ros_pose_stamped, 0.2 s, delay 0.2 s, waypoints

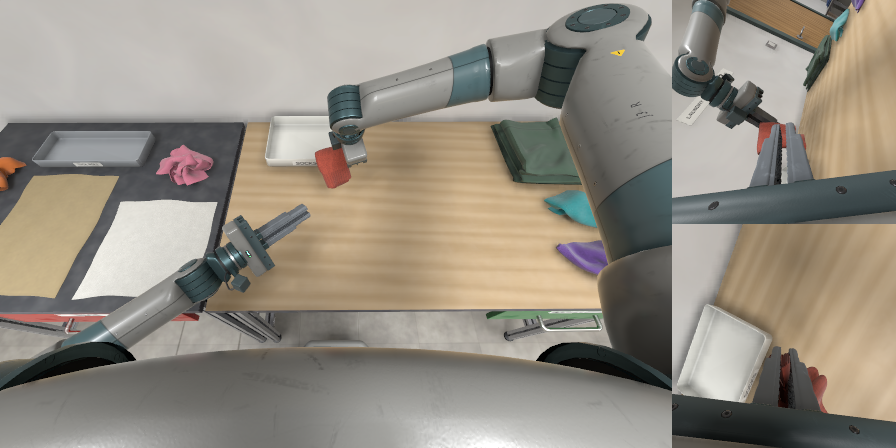R 665 -40 944, 43 -8 -90, -88 -27 -40, 10. L 464 80 967, 63 -78 0, -41 -33 -85, 7. Base. Head 0 60. Camera 122 2 1508, 50 0 -87, 0 -100 0
right_pose: {position: {x: 0.6655, y: -0.0401, z: 0.9435}, orientation: {x: -0.773, y: 0.594, z: -0.201, w: 0.102}}
right_gripper: {position: 0.0101}
left_pose: {position: {x: 0.4641, y: 0.0800, z: 0.9675}, orientation: {x: -0.410, y: 0.577, z: -0.705, w: 0.045}}
left_gripper: {position: 0.0073}
base: {forward: 0.0000, left: 0.0000, turn_left: 0.000}
head: {pan: 0.001, tilt: 1.045}

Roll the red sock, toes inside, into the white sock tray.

right_pose: {position: {x: 0.6925, y: -0.0364, z: 0.9410}, orientation: {x: -0.700, y: 0.633, z: -0.253, w: 0.215}}
right_gripper: {position: 0.0033}
left_pose: {position: {x: 0.4646, y: 0.0797, z: 0.9672}, orientation: {x: -0.411, y: 0.574, z: -0.707, w: 0.044}}
left_gripper: {position: 0.0095}
base: {forward: 0.0000, left: 0.0003, turn_left: 0.000}
head: {pan: 0.001, tilt: 1.038}
